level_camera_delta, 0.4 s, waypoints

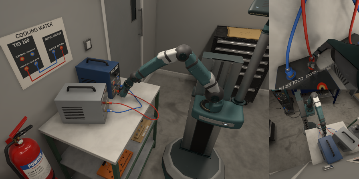R -145 820 1092, -56 44 70, -24 72 -65, 6, tips 16 31 124, 17 59 126, 6 45 63. Base. Camera 1725, -2 59 81, 100 3 0

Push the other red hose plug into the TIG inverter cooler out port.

R512499496500500500499t499502500i499497499m500499511 B500500500
